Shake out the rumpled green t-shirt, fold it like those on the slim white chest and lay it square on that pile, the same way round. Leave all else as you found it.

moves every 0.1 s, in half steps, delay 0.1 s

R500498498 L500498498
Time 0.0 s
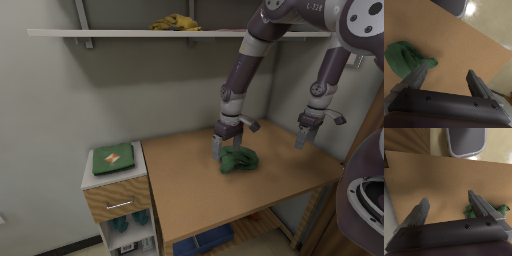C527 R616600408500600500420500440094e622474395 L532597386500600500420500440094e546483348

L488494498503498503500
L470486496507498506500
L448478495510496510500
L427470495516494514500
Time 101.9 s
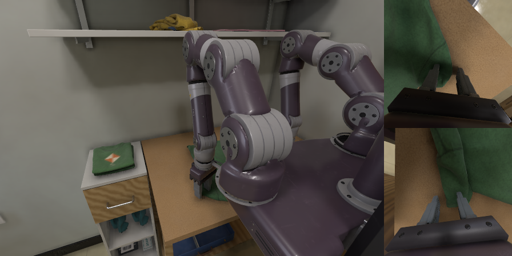C527 R596633409500600500423500564042e591507420 L510634374500600500431500428043e505508385

R500502498
R500502498 L502502498
R500502498
L500500500
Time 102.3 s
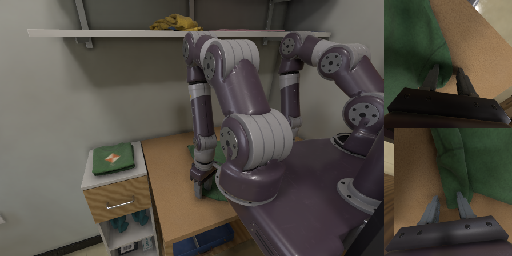C527 R596634409500600500423500564042e591508420 L510634374500600500431500428043e506508385

hold
hold
hold
R500498498500500500460 L500498498500500500460
R500498498500500500460 L500498498500500500460
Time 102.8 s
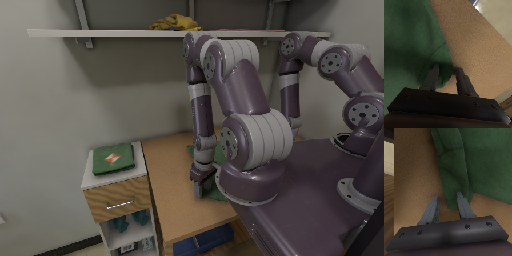C527 R596634409500600500423500564042e591508420 L510634374500600500431500428043e505508385

R500498498500500500470 L500498498500500500466
L500500498
R500502498 L500502498
hold
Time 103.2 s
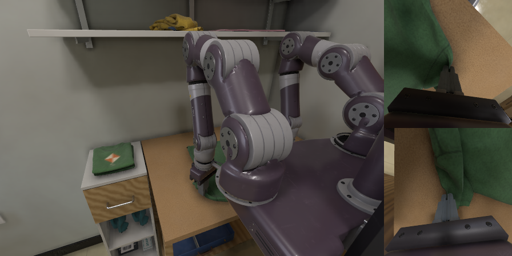C527 R596634409500600500423500564002e591508420 L510634374500600500431500428003e505508385

R500502500
R500502500 L500502498
hold
R500502498
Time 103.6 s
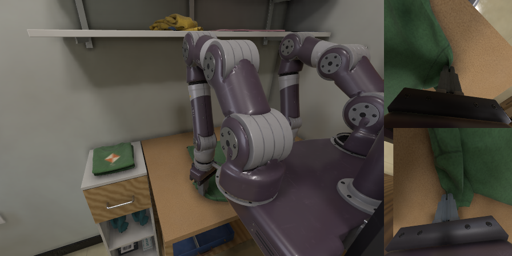C527 R596634409500600500423500564002e591508420 L510634374500600500431500428003e505509385

hold
hold
L500502498
R500502500
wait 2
L500504498
hold
L500502498
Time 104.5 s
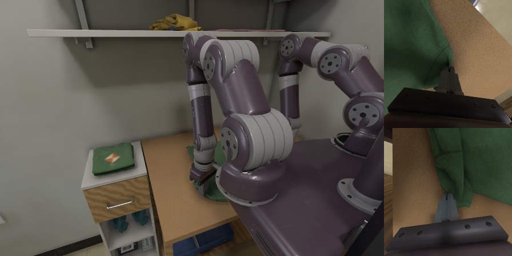C527 R596635409500600500423500564002e591509420 L510634374500600500431500428003e505509385

R500502498
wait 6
L504490501500504500500
L510480502500508500500
L517472506500512500500
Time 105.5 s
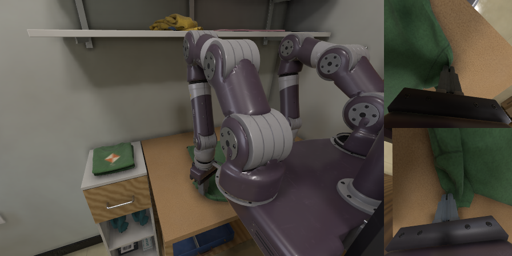C527 R596635409500600500423500564002e591509420 L511632374500600500428500430003e507506385

L525464507500514500500
L529462510500516498500
L529464510500518498500
L530466511500518500500
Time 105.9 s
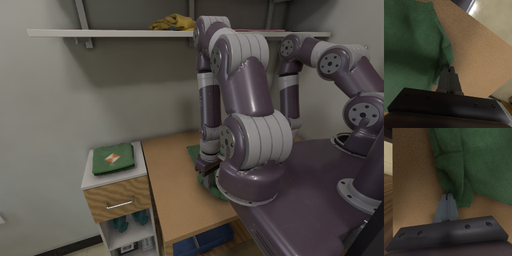C527 R596635409500600500423500564002e591509420 L516625377500600500421500439003e515498382

L534466513500520500500
L538468514500520498500
L540472515500520498500
L540478515500522500500
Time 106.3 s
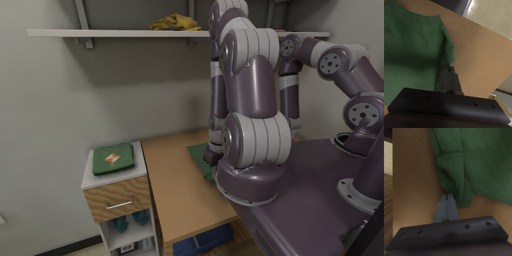C527 R596635409500600500423500564002e591509420 L525618380500600501412500452003e524491378

L540486515500522500500
L542494515500522498500
L544502515500522498500
L544508515500524500500
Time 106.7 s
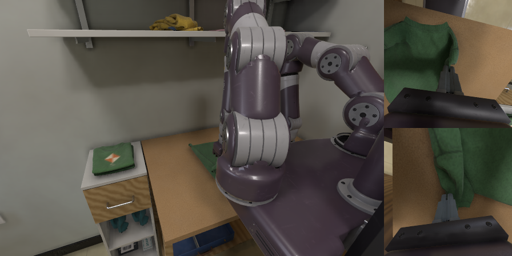C527 R596635409500600500423500564002e591509420 L534616384500600500406500467003e533489378

L544512513500524500500
L544514513500524500500
L540516515500522500500
L536520514500520500500
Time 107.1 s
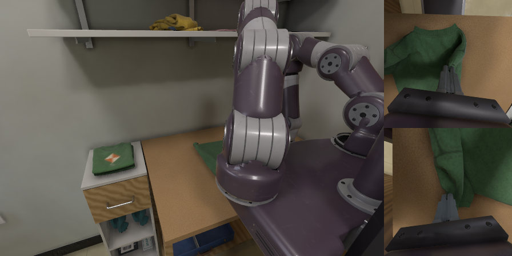C527 R596635409500600500423500564002e591509420 L544619387500600500401500484003e541493379

L534524511502520498500
L533528509502518498500
L531532509500516500500
L523530507500514500500
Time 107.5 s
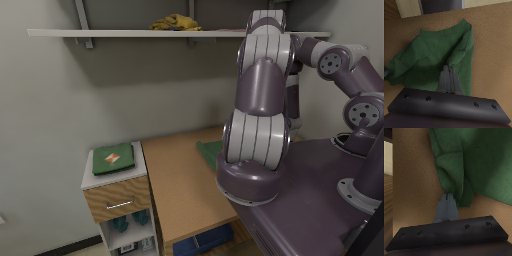C527 R596635409500600500423500564002e591509420 L550625389500600500400500496003e547497382

L516524503502510500500
L508512500502506500500
hold
hold
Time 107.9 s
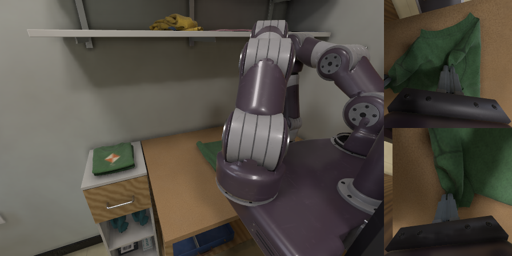C527 R596635409500600500423500564002e591509420 L553629391500600500400500503003e551502384

hold
hold
L500506502500500500524
L501510504
L502508502
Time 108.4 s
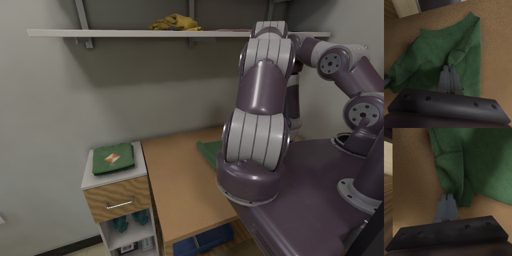C527 R596635409500600500423500564002e591509420 L553630391500600500400500503017e550503384

L500498498
L498480498
L498462498500498500500
L495448497500494500500
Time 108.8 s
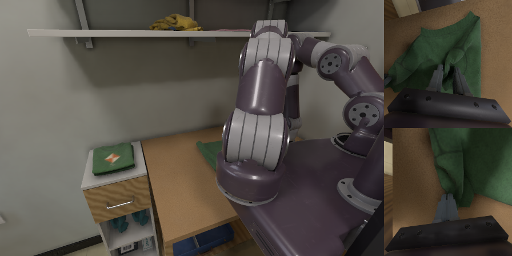C527 R596635409500600500423500564002e591509420 L553628391500600500400500502027e550502384

L491440496500494500500
L485448493
L477460491
L468468489
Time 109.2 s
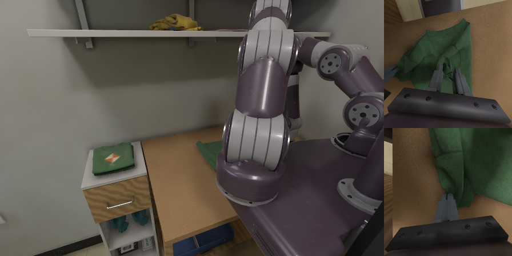C527 R596635409500600500423500564002e591509420 L551616390500600501400500499027e547492377

L458470485
L447472481
L437474478
L427478476
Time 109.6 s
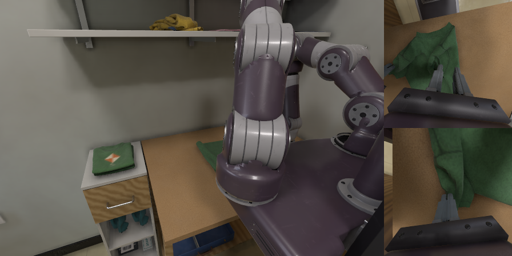C527 R596635409500600500423500564002e591509420 L539609386501600500400501499027e536484372

L418484474
Re499504504 L408488470e432490473
L405490468e431490471
R500502498 L418494472e441494479
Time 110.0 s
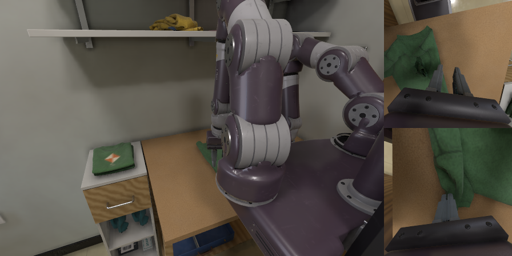C527 R596635409500600500423500564002e591509421 L520606381501600500400501500027e521481366

L437498478e455496489
L466500487e476500497
L489500494e493500503
Le499500504
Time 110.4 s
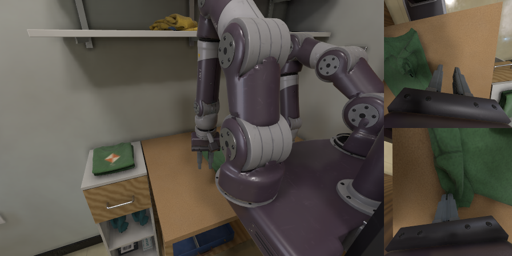C527 R596635409500600500423500564002e591509421 L511606378501600500400501500027e515480364

L500500498500498502500
L500500498
hold
hold
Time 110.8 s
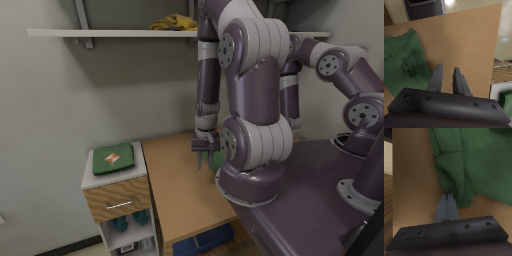C527 R596635409500600500423500564002e591509421 L511606378500600500400500499027e515481364

hold
hold
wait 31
R497490497500494500500
R491480496500486500500
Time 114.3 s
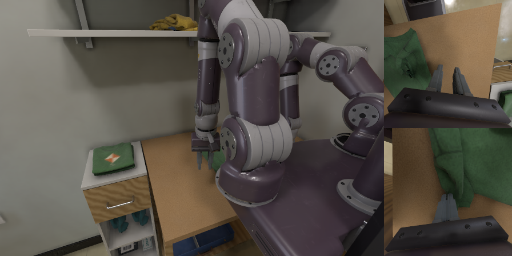C527 R595634409500600500422500562002e590508420 L511606378500600500400500499027e515481364

R485472493500478500500
R482464490500472500500
R479462492500470500500
R478468489500470502500e492464461 Le500500502
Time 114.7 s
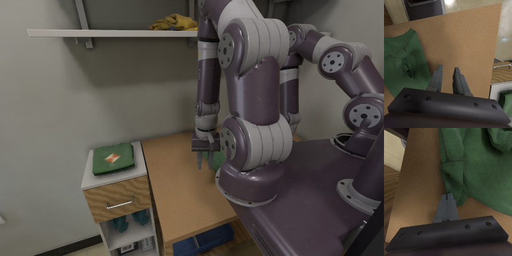C527 R591627407500600501411500546002e587500414 L511606378500600500400500499027e515481364

R478474489498470502500e494472462 Le499500504
R479474492498470500500
R479476492500470500500
R477480491500468500500
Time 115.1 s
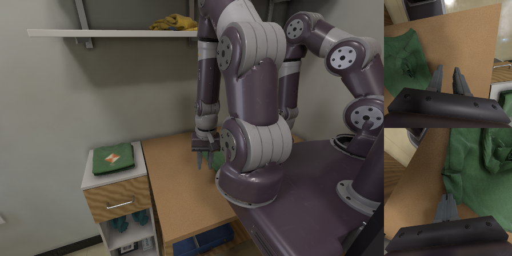C527 R586621405500600500403500524002e585494406 L511606378500600500400500499027e515480365

R477480491500468500500
R477482491500470502500
R478484489500470502500
R478488489500470500500
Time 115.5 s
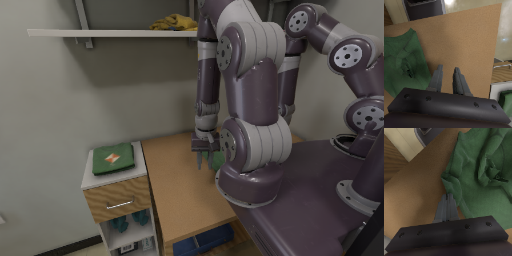C527 R581617403500600500400500501002e583490401 L511606378500600500400500499027e515480365

R477490491500470500500
R477494491500470500500
R478496489500470500500
R478498489500470500500
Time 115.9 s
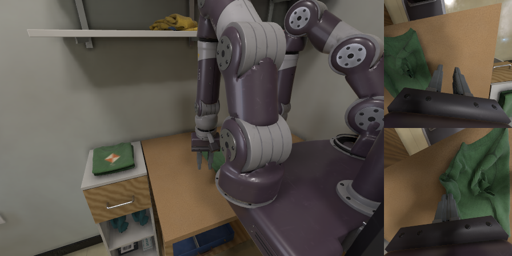C527 R576616401500600500402500478002e579489397 L511606378500600500400500499027e515481365

R475500491500470500500
R476502489500470500500
R478502489500470500500
R477502491500470500500
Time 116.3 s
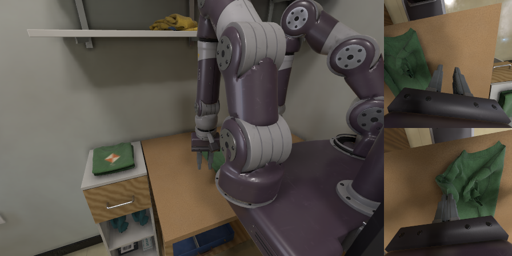C527 R570617399500600500410500456002e575490394 L511606378500600500400500499027e515481365

R475504491500468500500
R474506488500470500500
R476506489500470500500
R476506489500470500500
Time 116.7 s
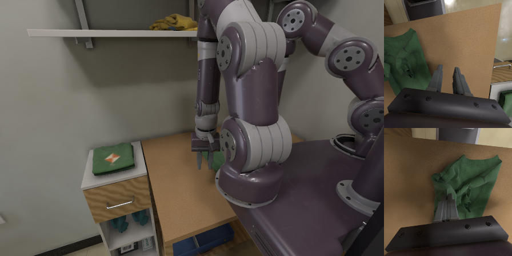C527 R564618397500600500423500436002e571492392 L511606378500600500400500499027e515481365

R476512489500470500500
R474518486500470502500
R474524486500470502500
R474528488500470502500
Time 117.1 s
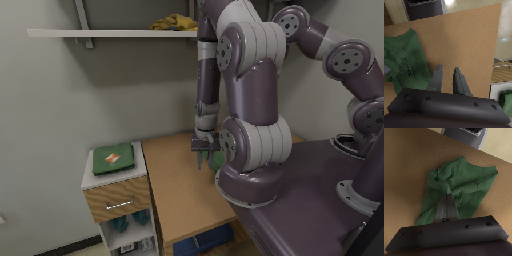C527 R559621395500600500437500422002e567494390 L511606378500600500400500499027e515481365

R480524490500476500500
R486518491500484502500
R495508495502490502500
R500502498
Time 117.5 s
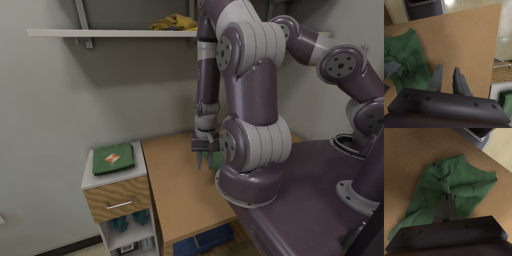C527 R555626393500600500451500413002e561500389 L511606378500600500400500499027e515480365

R502500498500500500500
R502498498
Re509500494
Re509502494
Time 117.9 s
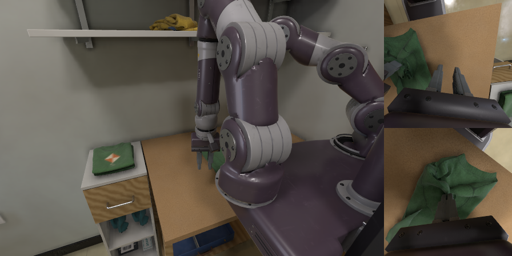C527 R555627393500600500451500413002e561500389 L511606378500600500400500499027e515481365

Re507502495
Re507502495
Re507502495
Re507502495
R502500498
Re509502496
hold
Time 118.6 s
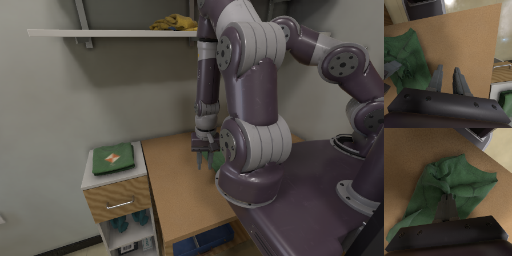C527 R555627393500600500451500413002e561500389 L511606378500600500400500499027e515481365

hold
hold
R496506499
R490512498
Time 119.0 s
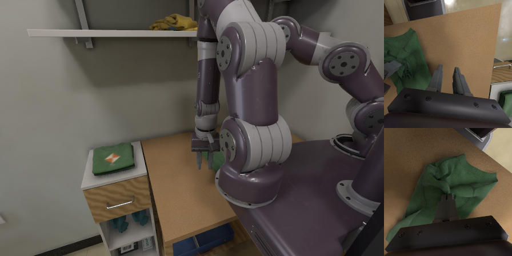C527 R554627393500600500451500413002e561501389 L511606378500600500400500499027e515481365

R490508498
hold
R502500498
hold
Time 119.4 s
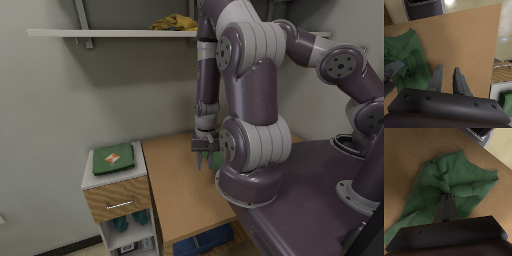C527 R553628393500600500451500413002e560502389 L511606378500600500400500499027e515481365

hold
hold
R502498498500500500529
hold
hold
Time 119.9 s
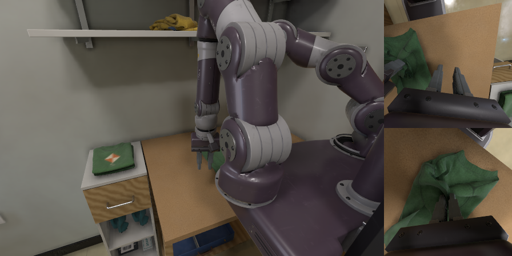C527 R553629393500600500451500413031e560502389 L511606378500600500400500499027e515481365

hold
hold
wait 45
R502496498
R502480498502502500500e517484489 Le500500502
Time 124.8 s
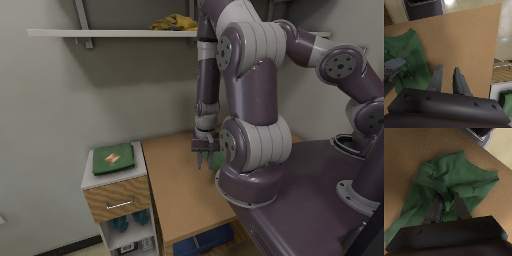C527 R553628393500600500451500413031e560502389 L511606378500600500400500499027e515481365

R502462500502506500500e526468485
R502446502500510500500e530454484
R501442506500514500500e533452487
R501454513500516500500e532464494
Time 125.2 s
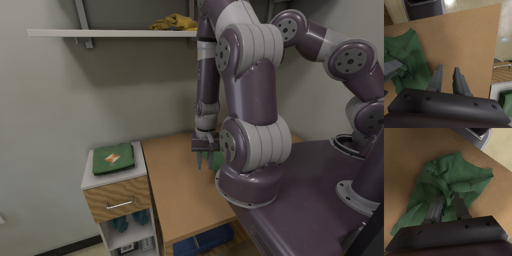C527 R553619393500600501446500416031e567493385 L511606378500600500400500499027e515480365

R503470523500516500500
R506480540500518500500
R511482555500518500500
R515484566498518498500
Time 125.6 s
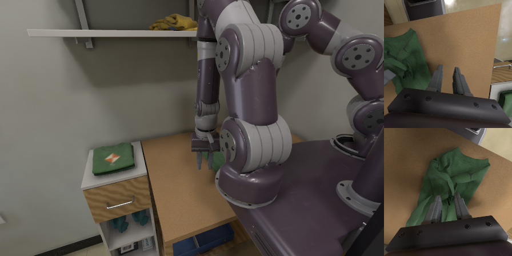C527 R554613400499600500436500424031e572489389 L511606378500600500400500499027e515480365

R514486577500518498500
R513490583502518500500
R513492584502518500500
R511494582500518498500
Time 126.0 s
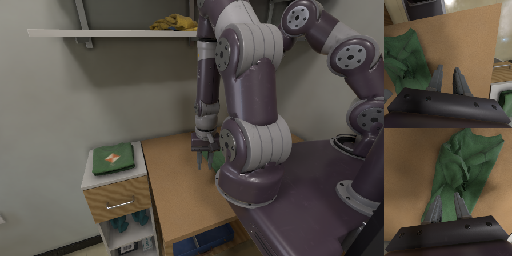C527 R556611415500600500427500432031e577490395 L511606378500600500400500499027e515480365

R508496579502518498500
R505498575502518500500
R502500570502516500500
R500502569502516500500
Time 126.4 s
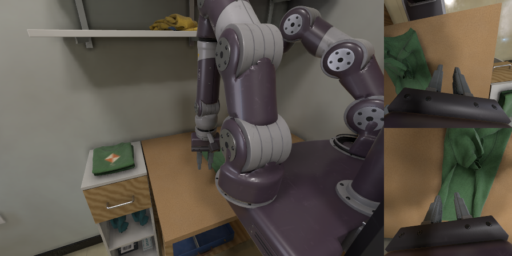C527 R558610433500600499418499443031e580493404 L511606378500600500400500499027e515480365

R498504569502516500500
R496506569502514498500
R494508568502514498500
R492508568502516500500
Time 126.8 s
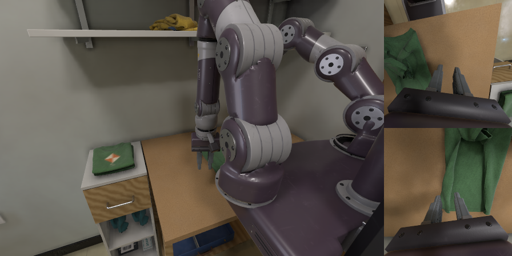C527 R557611450500600500411500454031e581502413 L511606378500600500400500499027e515480365

R490510565502516500500
R491510553502512500500
R494508538502508500500
R496502520
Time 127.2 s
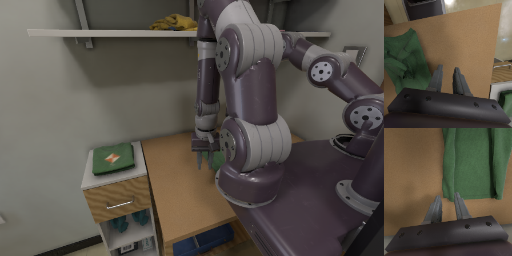C527 R555613463500600500407500463031e581510418 L511606378500600500400500499027e515480365

R499500504
hold
hold
R504508501500502500503 Le494498517
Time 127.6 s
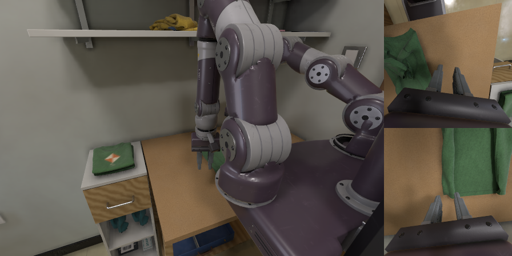C527 R555613465500600500407500464031e581511419 L511606378500600500400500499027e515480365

R507518506500504500500
R510530510500504502500
R514540509500504502500
R512540509500506500500
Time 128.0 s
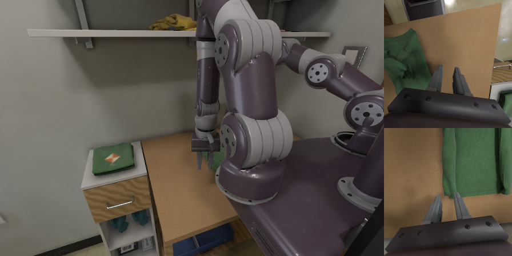C527 R556619467500600500406500467031e581516422 L511606378500600500400500499027e514480367

R509542508500506500500
R505544505
R505542503502502500500
R503534503
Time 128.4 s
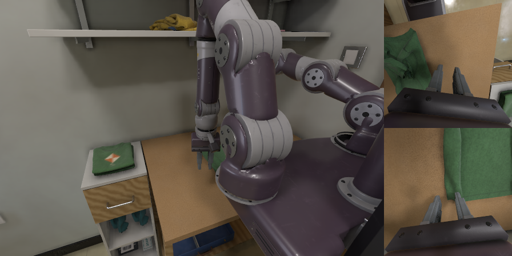C527 R558629469500600499405500470034e581524425 L511606378500600500400500499027e514480367

R502524500
R500510500
hold
hold
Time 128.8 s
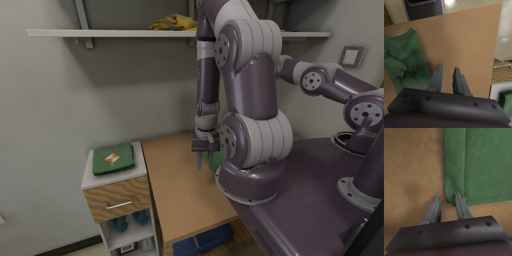C527 R558633469500600500405500470034e581527425 L511606378500600500400500499027e514480367

hold
R500500498
hold
R500502498
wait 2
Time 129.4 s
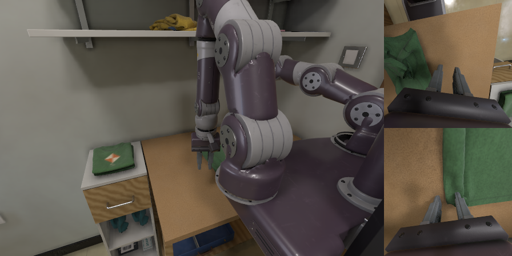C527 R558634469500600500405500470034e581527425 L511606378500600500400500499027e514480367

R502500498
R502502498
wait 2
R500500498500500500466
hold
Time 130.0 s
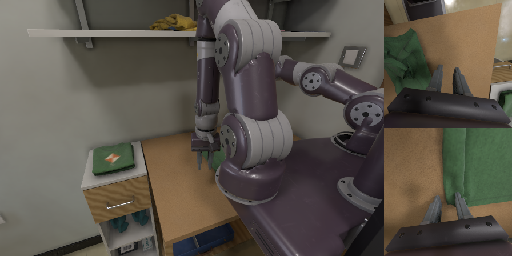C527 R558634469499600500405499470034e581527425 L511606378500600500400500499027e514480367

hold
L500498498
R502500498
R502502498
hold
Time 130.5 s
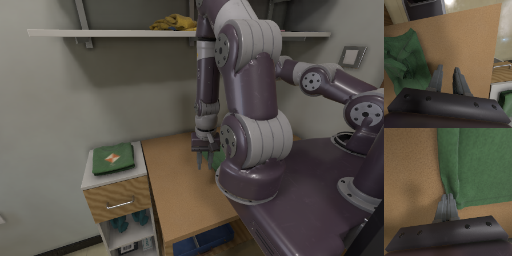C527 R558634469499600500405499470002e581527425 L511606378500600500400500499027e514480367

R500502498
hold
hold
hold
hold
R500504498
hold
R502502498
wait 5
R500490498
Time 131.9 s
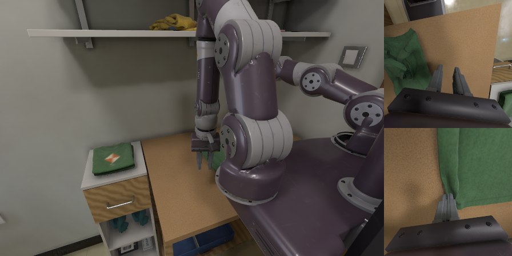C527 R558634469499600500405499470002e581528425 L511606378500600500400500499027e514480367

R497482497
R493472496
R489464496500498498500
R483464494
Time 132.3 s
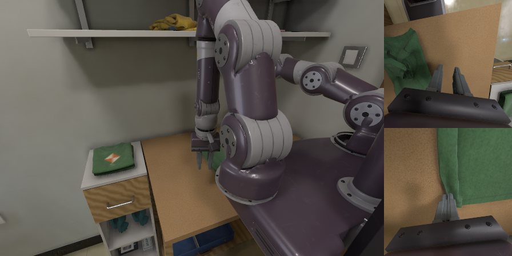C527 R557631469500600500405500470002e581525425 L511606378500600500400500499027e514480367

R479470493
R473474492
R467478491500498500500
R463484490
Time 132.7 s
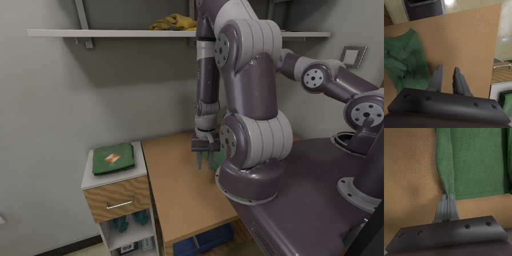C527 R551624467501600500405501469002e577521422 L511606378500600500400500499027e514480367

R464490488500498500500
R468500489500496500500
R469510491
R473520490500496502500
